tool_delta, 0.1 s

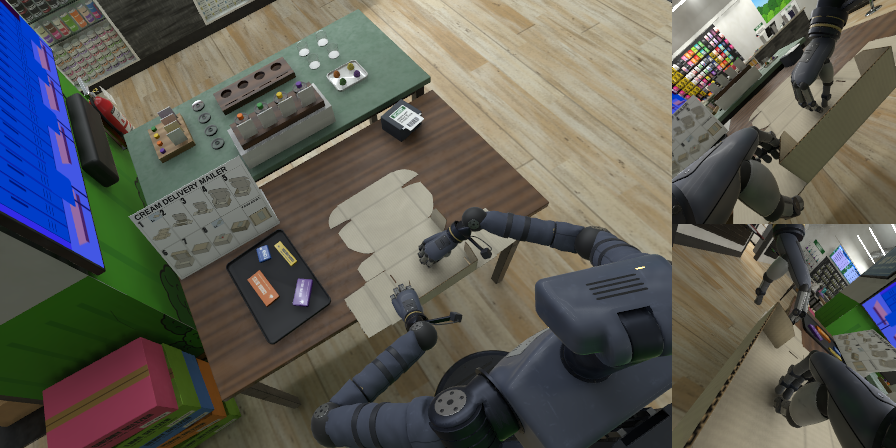R 69 1292 535, -22 98 2, -88 -18 -44, 2, tips 15 39 124, 21 56 125, 4 56 126, -13 56 122, -28 58 110. L -11 1260 387, -5 98 17, 27 18 -95, 63, tips 15 -8 124, 21 -86 125, 4 -85 126, -13 -86 122, -27 -86 109. Base. Camera 2111, -17 86 48, 98 19 0

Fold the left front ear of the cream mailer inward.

R503495518500501500515t499486503i500500500m500500500r500500500l500500500 L521497502500499493491t500495500i500504500m500505500r500505500l499505500 B500500500
